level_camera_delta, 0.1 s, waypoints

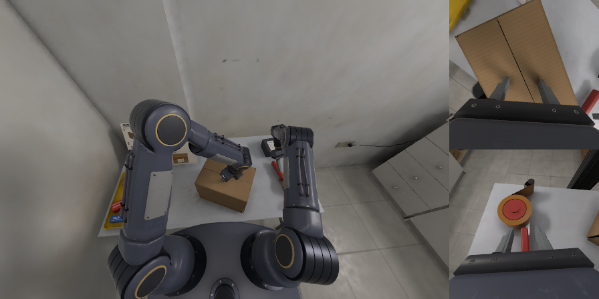R 346 761 449, 22 74 -63, -95 0 -32, 45. L 20 659 348, -17 96 20, 75 0 66, 61. Base. Camera 867, 0 79 61, 100 0 0

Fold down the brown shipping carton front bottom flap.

R499500500500500500500 L499504499500499500501 B500500500
